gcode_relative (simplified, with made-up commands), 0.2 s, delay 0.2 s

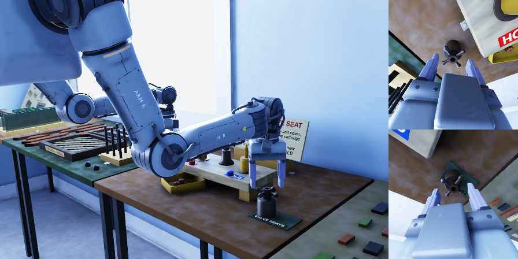R 535 -272 101, 0 0 -100, 71 -71 0, 68. L 602 238 97, 0 0 -100, -69 -72 0, 68. Base. Camera -298 -852 496, 67 70 -23, 72 -70 -4

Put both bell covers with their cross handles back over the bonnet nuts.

T1 G91 G1 X0.0 Y-0.1 Z-7.5
T2 G91 G1 X0.0 Y0.1 Z-7.5
